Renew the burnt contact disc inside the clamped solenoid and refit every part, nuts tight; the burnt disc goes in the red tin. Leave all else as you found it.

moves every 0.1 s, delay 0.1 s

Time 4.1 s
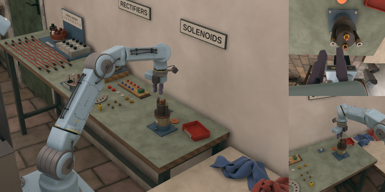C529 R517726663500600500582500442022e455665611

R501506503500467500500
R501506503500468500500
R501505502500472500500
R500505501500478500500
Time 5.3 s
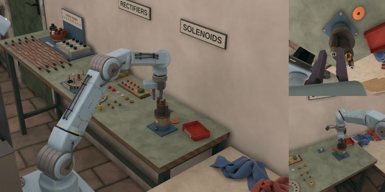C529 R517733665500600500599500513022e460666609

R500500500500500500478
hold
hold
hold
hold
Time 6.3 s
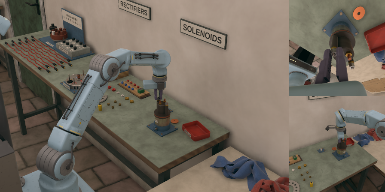C529 R517733665500600500599500513011e460666609

R501500501500484500500
R500500501500478500500
R500500501500472500500
R500500501500466500500
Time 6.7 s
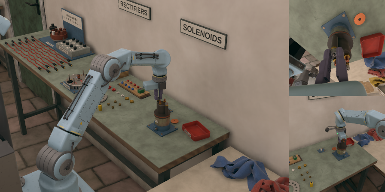C529 R517733665500600500592500539011e461666608

R500500501500461500500
R499500501500456500500
R499500501500450500500
R498500501500447500500
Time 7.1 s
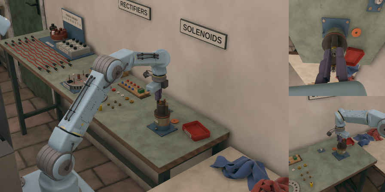C529 R516733666500600500553500585011e463666606

R498499501500445500500
R498499500500444500500
R498499500500443501500
R498499499500446500500
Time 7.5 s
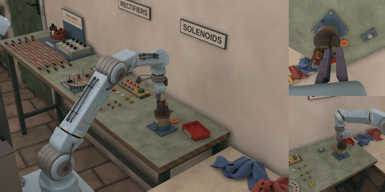C529 R515733666500600500472500596011e466666602

R499499499500447500500
R499499498500447500500e510501490
R499499498500446500500
R500499498500446500500
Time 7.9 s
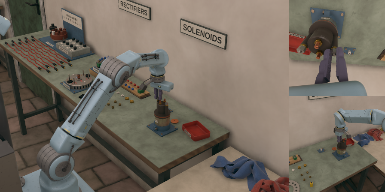C529 R514733665500600500412500547011e470666599

R500499498500446500500
R501499498500447500500
R501499498500446501500
R501499499500447501500
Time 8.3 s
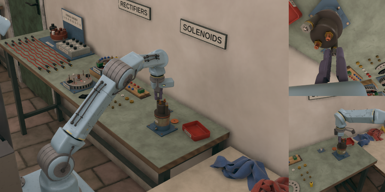C529 R514733664500600500405500470011e473666595

R502499499501448501500
R502499499501448501500
R502499500501448500500e511505493
R502499500500453500500
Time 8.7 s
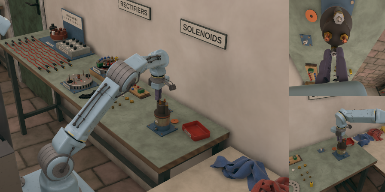C529 R515733663500600500454500411011e477668593

R502499500500461500500
R501499501500473501500
R500499501500487501500
hold
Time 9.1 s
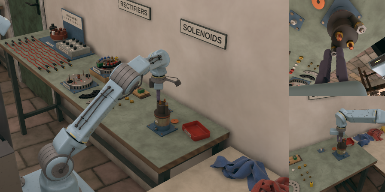C529 R516733663500600500503500400011e480670591

hold
R500499498500501500511
R500499496500502500500
R499499496500513500500
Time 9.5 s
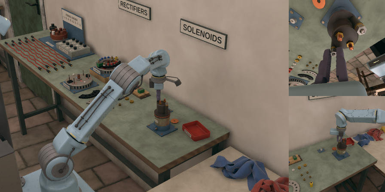C529 R516733663500600500503500400016e480670591

R497501498500525500500
R495501500500537500500
R496500501500546500500
R496500502500550500500
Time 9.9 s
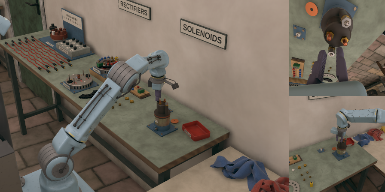C529 R514733662500600500462500408022e478668590

R496500503500553499500e492496506
R497500504500553499500
R498500505500552500500
R499500505500552500500
